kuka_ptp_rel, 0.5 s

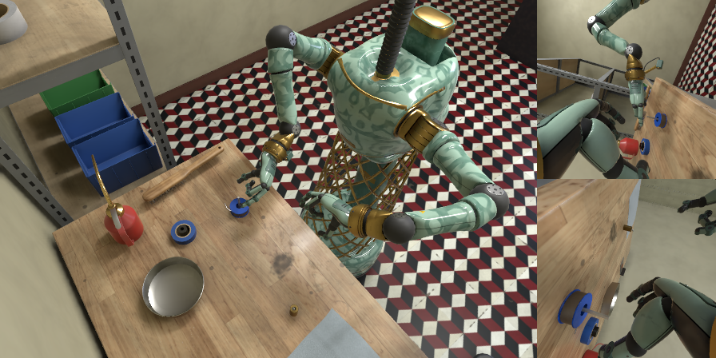R joints 133 0 37 114 21 54 -97, 493 -9 81, 80 -30 -52, 44 88 16, 48, tips 12 -2 104, 13 81 105, 5 36 62. L joints 124 68 65 93 154 53 90, 437 180 151, 46 -34 -82, 4 93 -37, 41, tips 13 -3 97, 13 -76 99, 6 -36 63. Torso joints 573. Camera 748 444 865, -34 -46 -82, -80 60 0

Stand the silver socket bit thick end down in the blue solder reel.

R: PTP_REL {A1 21.00, A2 8.33, A3 2.12, A4 9.04, A5 18.62, A6 -17.46, A7 -7.02}
R: GRIP(47.8)
L: PTP_REL {A1 -0.22, A2 -0.16, A3 0.03, A4 -0.38, A5 0.18, A6 0.13, A7 -0.25}
L: GRIP(40.3)
